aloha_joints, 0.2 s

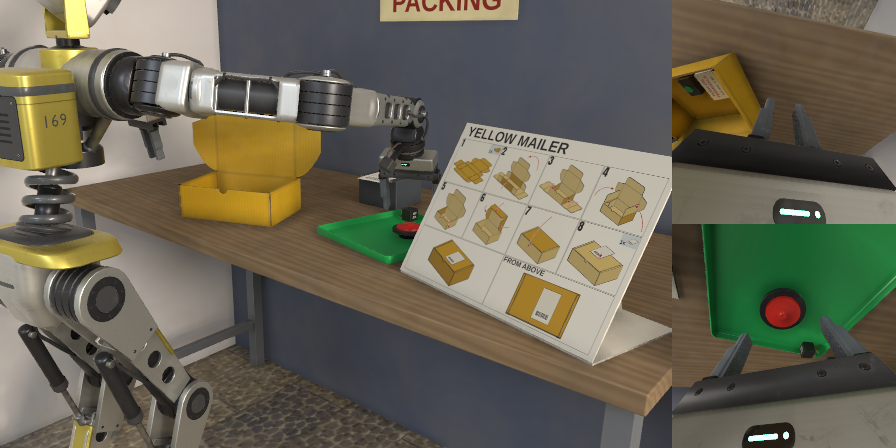R joints 71 80 -80 82 90 -66 -9, 457 -510 74, 26 5 -97, -18 98 0, 96. L joints 91 49 -90 132 80 -85 68, 358 139 139, 20 -6 -98, 27 96 0, 26. Torso joints 386. Base. Camera -771 -1086 438, 81 51 -29, 53 -85 -1
[1.591, 0.855, -1.578, 2.300, 1.392, -1.486, 1.184, 0.24, 1.246, 1.395, -1.398, 1.439, 1.574, -1.156, -0.155, 0.87, 0.386, 0.000, 0.000, 0.000]

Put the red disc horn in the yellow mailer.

[1.591, 0.856, -1.578, 2.301, 1.392, -1.486, 1.184, 0.24, 1.181, 1.375, -1.419, 1.413, 1.575, -1.070, -0.165, 0.87, 0.386, 0.000, 0.000, 0.000]
